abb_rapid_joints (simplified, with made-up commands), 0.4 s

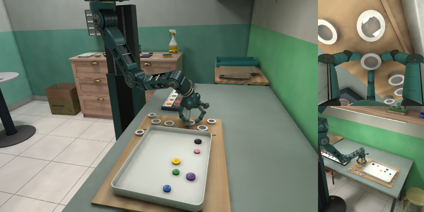R joints -61 28 77 31 -80 130, 270 463 18, 0 0 -100, 39 -92 0, 54, tips 0 -35 141, 31 18 140, -30 17 140. Torso joints 749. Base. Camera 1164 508 509, -89 -20 -41, -20 98 -4
MoveAbsJ [-61.2,28.2,77.4,30.9,-79.9,129.8], v10, fine, tool0;
g_MoveTo 53.8;
Set_thumb [0.0,-35.2,140.5];
Set_index [30.7,17.7,140.3];
Set_middle [-30.3,17.5,140.3];
Set_torso [748.9];
Set_base [0.0,0.0,0.0];

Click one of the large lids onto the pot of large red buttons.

MoveAbsJ [-61.2,28.1,77.2,30.9,-79.5,129.6], v10, fine, tool0;
g_MoveTo 47.8;
Set_thumb [0.0,-30.2,136.5];
Set_index [25.7,14.7,136.3];
Set_middle [-26.3,15.5,136.3];
